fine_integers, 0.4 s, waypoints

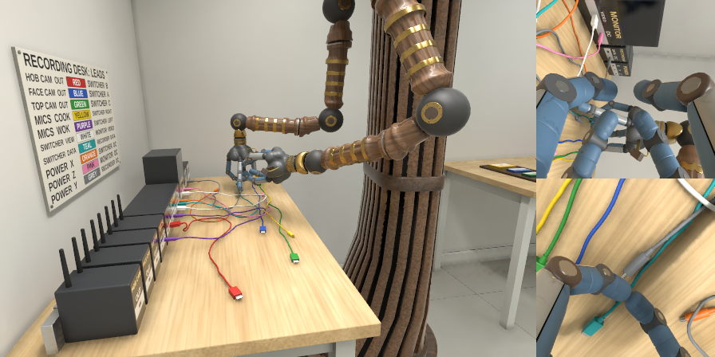R 514 -300 43, 0 0 -100, 100 5 0, 0, tips 0 -7 163, 143 0 160, 0 13 162, -144 0 158. L 440 -1 176, 85 -50 -16, 46 56 69, 31, tips 0 25 179, 26 0 179, 0 -25 179, -25 0 179. Base. Camera 303 1178 436, 6 -97 -25, -100 -5 -3
51398,-30031,4308,-21585,-22760,-31,39,0,-665,16256,14301,-11,16034,-16,1335,16234,-14389,35,15849,44020,-58,17647,10520,13789,1819,3096,0,2525,17907,2561,40,17873,32,-2531,17908,-2497,-4,17874,0,0,0

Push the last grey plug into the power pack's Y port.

51377,-30467,3244,-21380,-22946,-18,2319,0,-2216,16262,14693,-10,15650,-16,2210,16283,-14661,35,15716,44029,-69,17633,10520,13789,1818,3132,0,2616,17910,2637,48,17878,31,-2525,17911,-2490,-3,17878,6,-3,0
